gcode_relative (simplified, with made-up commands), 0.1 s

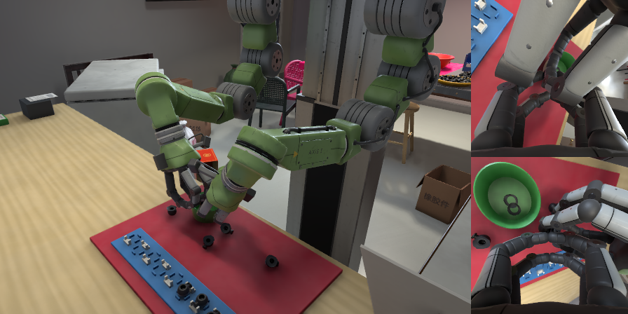R 454 -11 88, -2 43 -90, -2 90 43, 0, tips 18 -7 130, 18 5 130, -18 6 130, -18 -6 130. L 420 5 79, -13 -61 -78, -84 -35 42, 14, tips 19 15 146, 18 -16 147, -18 -5 143, -18 8 143. Base. Camera 808 474 508, -62 -64 -45, -72 70 0

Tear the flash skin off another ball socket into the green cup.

T1 G91 G1 X-0.4 Y2.6 Z1.6 A0.3 B0.0 C0.0 S0.0
T1 M100 (thumb) 0.0 1.0 -0.6
T2 G91 G1 X0.0 Y0.0 Z0.0 A0.0 B0.0 C0.0 S0.0
